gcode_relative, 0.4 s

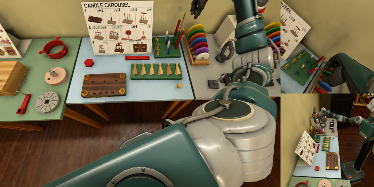R 558 -535 1095, -2 1 -100, 97 -26 -2, 18, tips 15 30 125, 21 64 125, 4 63 125, -12 64 122, -28 66 109. Base. Camera 108 -31 1447, 38 -16 -91, -40 -92 0

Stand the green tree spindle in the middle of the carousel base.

G91 G1 X63.5 Y-11.0 Z-4.4 A-0.1 B0.1 C-3.4 S18.2
